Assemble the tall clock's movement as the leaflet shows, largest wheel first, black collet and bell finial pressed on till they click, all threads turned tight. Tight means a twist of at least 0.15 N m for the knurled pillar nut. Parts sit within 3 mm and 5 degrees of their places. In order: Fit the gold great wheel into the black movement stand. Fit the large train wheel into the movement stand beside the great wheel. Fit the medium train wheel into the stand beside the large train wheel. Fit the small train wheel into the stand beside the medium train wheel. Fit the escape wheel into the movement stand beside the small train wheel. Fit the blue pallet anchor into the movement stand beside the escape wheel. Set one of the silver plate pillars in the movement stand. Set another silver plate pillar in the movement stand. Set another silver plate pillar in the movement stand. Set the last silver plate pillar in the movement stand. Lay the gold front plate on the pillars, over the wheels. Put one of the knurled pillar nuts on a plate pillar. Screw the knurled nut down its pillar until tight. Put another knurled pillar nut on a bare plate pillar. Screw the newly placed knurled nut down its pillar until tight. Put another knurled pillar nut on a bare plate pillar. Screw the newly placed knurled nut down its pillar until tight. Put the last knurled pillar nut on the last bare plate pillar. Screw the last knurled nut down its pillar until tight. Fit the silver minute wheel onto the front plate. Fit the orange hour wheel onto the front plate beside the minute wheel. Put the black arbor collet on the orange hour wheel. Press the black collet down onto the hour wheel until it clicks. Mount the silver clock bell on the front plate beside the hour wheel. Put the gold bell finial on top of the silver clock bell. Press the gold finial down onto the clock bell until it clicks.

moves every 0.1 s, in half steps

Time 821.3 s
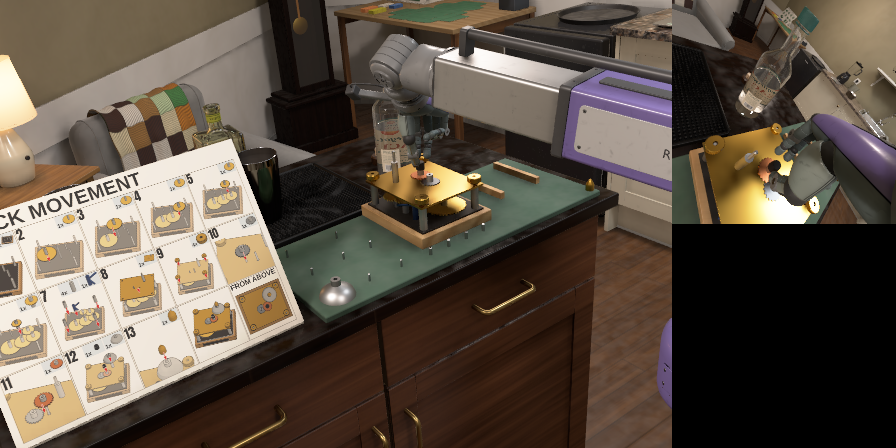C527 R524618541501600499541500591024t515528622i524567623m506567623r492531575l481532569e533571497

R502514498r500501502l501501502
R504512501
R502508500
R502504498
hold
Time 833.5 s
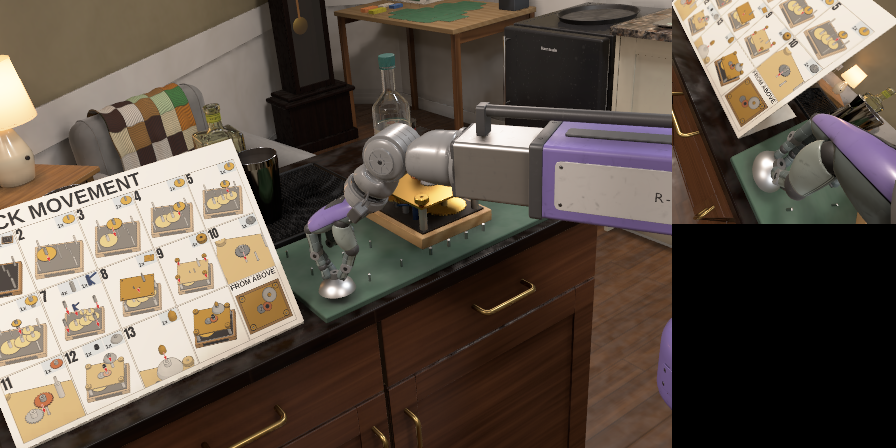C527 R483637479499600499413500550008t515535622i523559622m506558623r492528565l483531557e531587456

Rt500509497i500496499r500501498
R502496498
hold
hold
hold
R508480511500502500500
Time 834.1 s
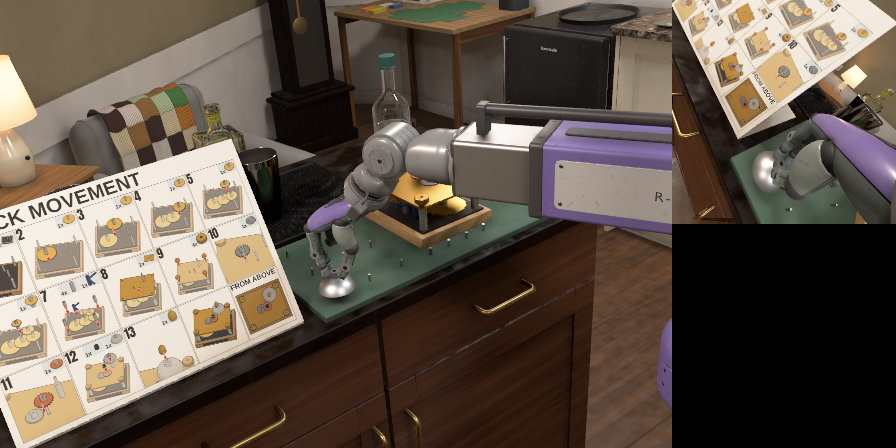C527 R483636479500600499413500550008t515535622i524559622m506558623r492529564l483531557e531586456

R514462525500504500500
R522444540502506500500
R524432549502506500500
R526426551502508500500
R526426553502508500500
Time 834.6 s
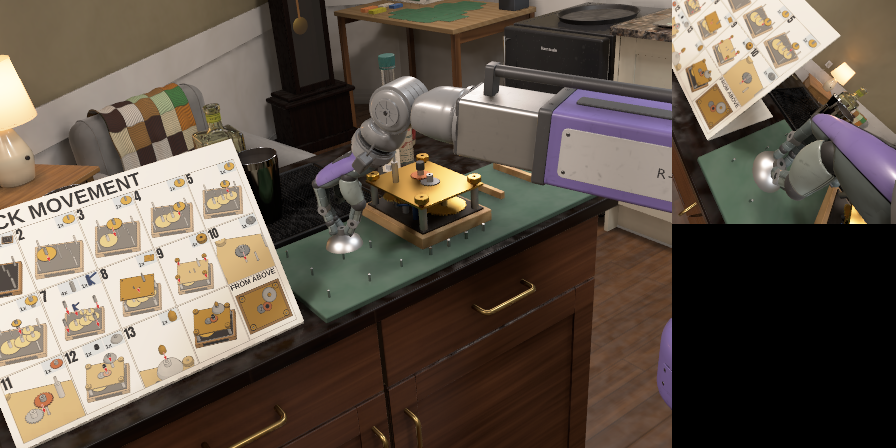C527 R489620491499600501417499555008t515535622i524559622m506558623r492529564l483531557e535572464

R526426553502508500500
R527426555502508500500
R531436558502510500500
R534446566502510500500
R536462575502512500500t499509497
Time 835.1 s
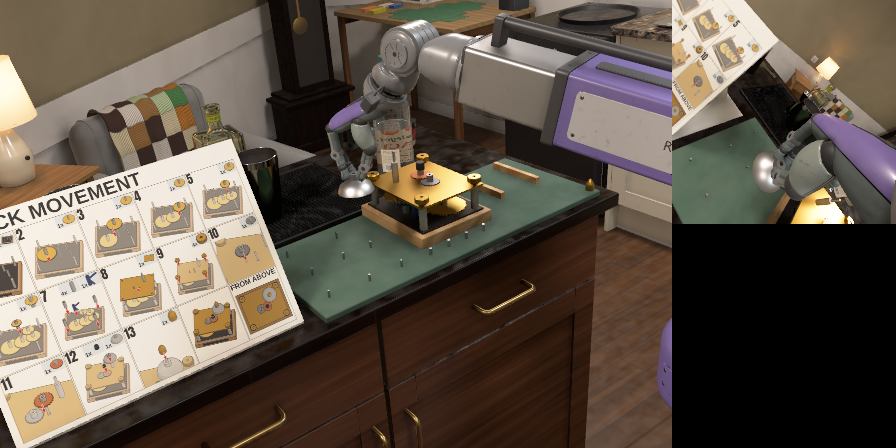C527 R495606505499600502421498561008t515535622i524558622m506558623r492529564l483531557e539562473

R540476580504514501500
R541490582504516501500
R541496582504516501500
R541498584504516501500
R541498582504516501500
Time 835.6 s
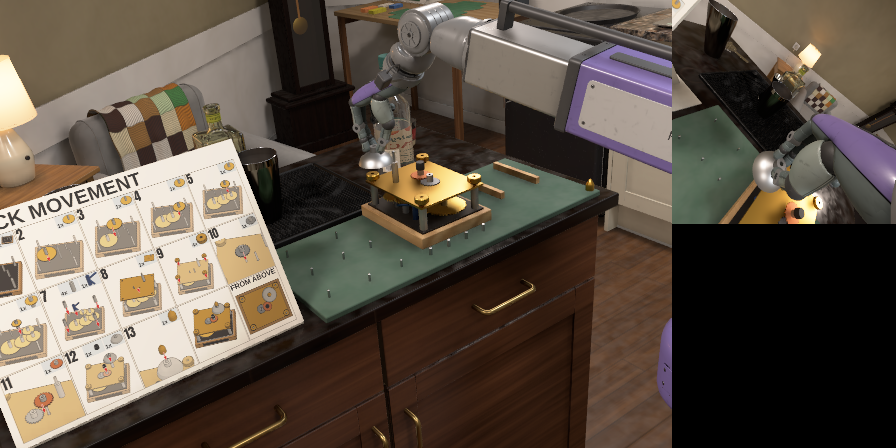C527 R505604526499600504430496571008t515535622i524558622m506558623r492529564l483531557e544560487

R542498578504518501500
R537498569504518501500
R528500551504512501500
R519500534
R511500518
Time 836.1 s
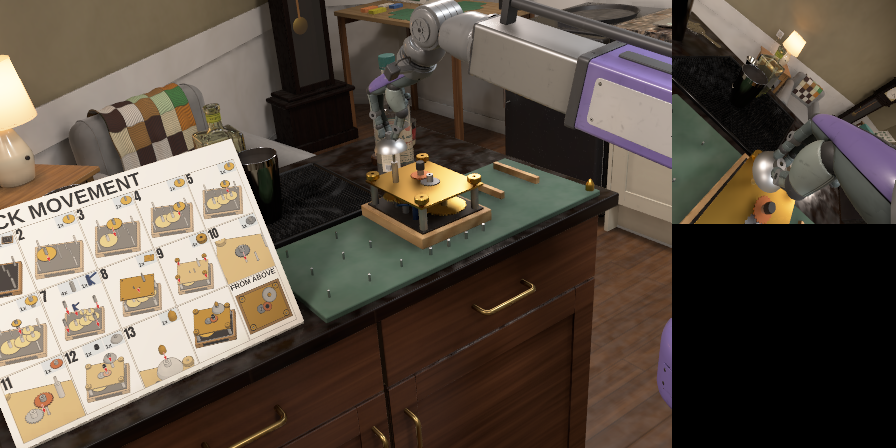C527 R512605540499600506437494578008t515535622i524558622m506558623r492529564l483531557e548561498

R507500509
R506500503
R504498501502502500500
hold
hold
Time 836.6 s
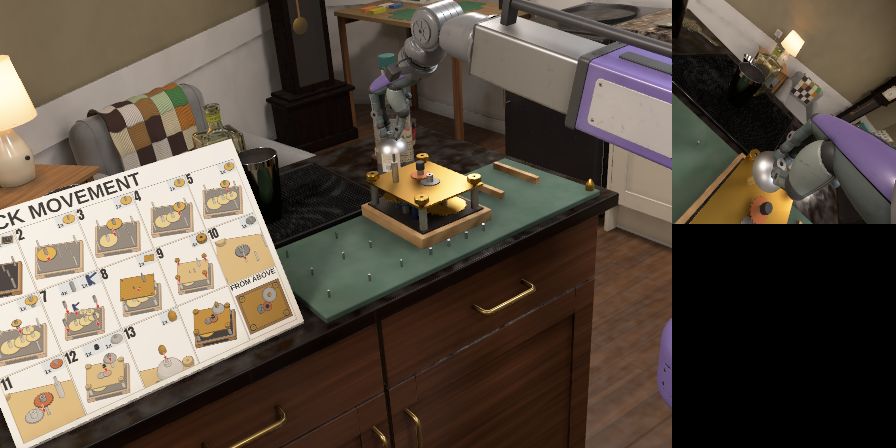C527 R512605542499600507438494578008t515535622i524558622m506558623r492529564l483531557e549561499

R502498498
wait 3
R506498499
R507500497498500502500
R507512497
R504524499
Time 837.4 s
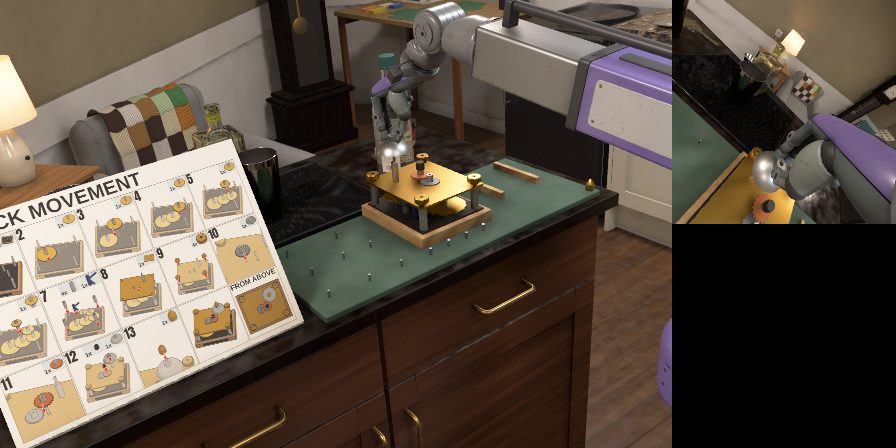C527 R513607541498600506438494578008t515535622i524558622m506558623r492529564l483531557e549562499

R502526498
R502520498
R502514498
R504510499
R502506498
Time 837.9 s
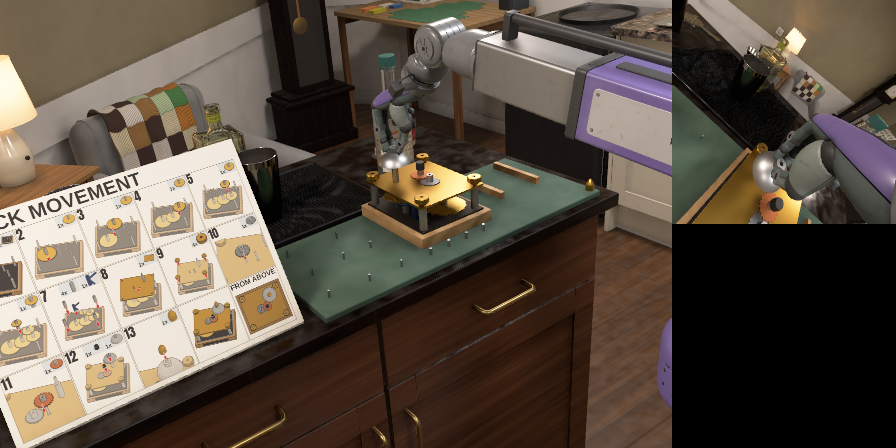C527 R513612541498600506438494578008t515535622i524558622m506558623r492529564l483531557e549567499

R502502498
hold
R502498498
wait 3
R504510499
R504520499
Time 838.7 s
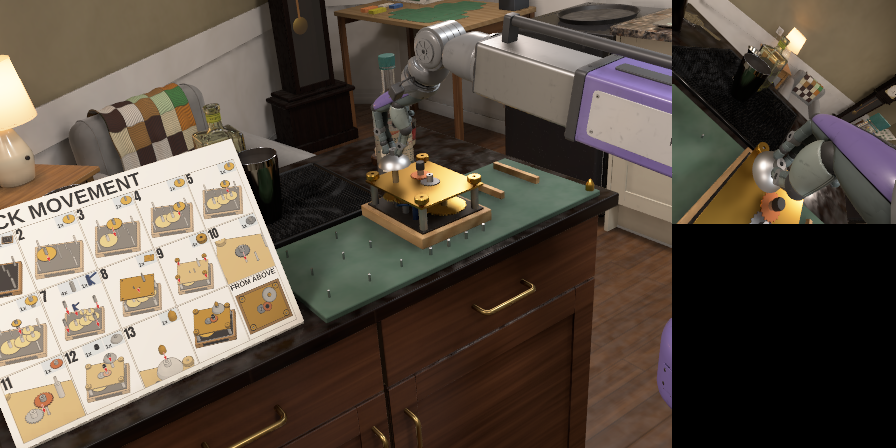C527 R513614541498600506438494578008t515535622i524558622m506558623r492529564l483531557e549568499

R502518498
R502506498
hold
hold
R502498498t500505499i499498500m500497499
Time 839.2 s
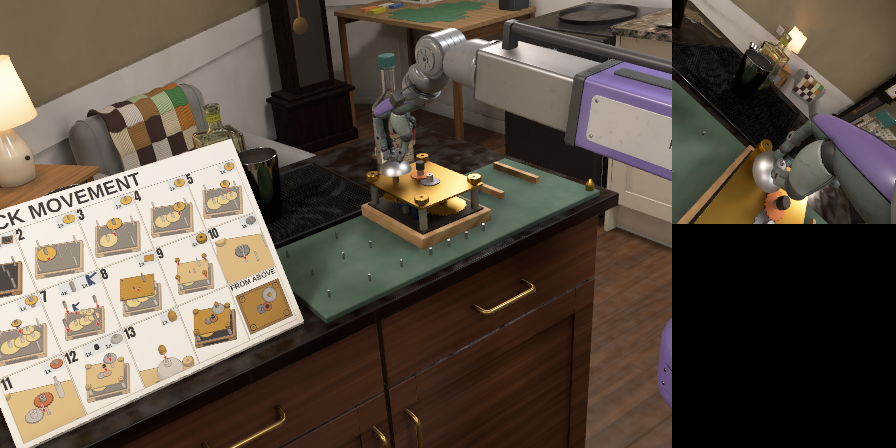C527 R513616541498600506438494578008t515535622i524558622m506558623r492529564l483531557e549570499

R502496498t500499500i500501500m500501500r500500499
Rr500500499
Rr499500500
Rt500499500i500501500m500501500r499500500
Ri500503500r500500499
Rt500495500i501506500m500505500r501500500l500500501
